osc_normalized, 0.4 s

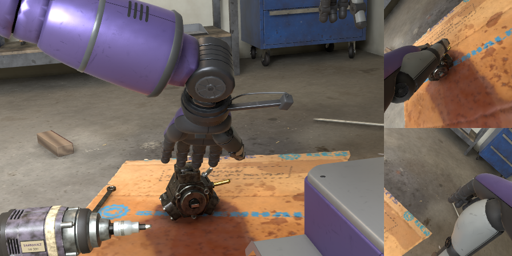R 878 -142 458, 0 0 -100, 100 0 0, 168, tips 26 -19 216, 37 183 218, 7 183 219, -22 184 213, -49 181 180. L 538 301 130, -6 8 -99, -99 9 7, 52, tips 97 -182 130, 47 -251 169, 8 -269 178, -31 -253 170, -70 -215 149. Camera -415 474 598, 95 -14 -30, -16 -98 -6

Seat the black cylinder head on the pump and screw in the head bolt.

[0.000, 0.000, 0.000, 0.000, 0.000, 0.000, -1.00, 0.000, 0.000, 0.000, 0.000, 0.000, 0.000, 0.000, 0.000, 0.000, 0.000, 0.000, 0.000, 0.000, 0.000, 0.000, 0.030, 0.046, 0.000, 0.000, 0.000, 0.000, 0.40, 0.000, 0.000, 0.000, 0.000, 0.000, 0.000, -0.005, 0.006, 0.002, 0.000, 0.000, 0.000, 0.000, 0.000, 0.000]
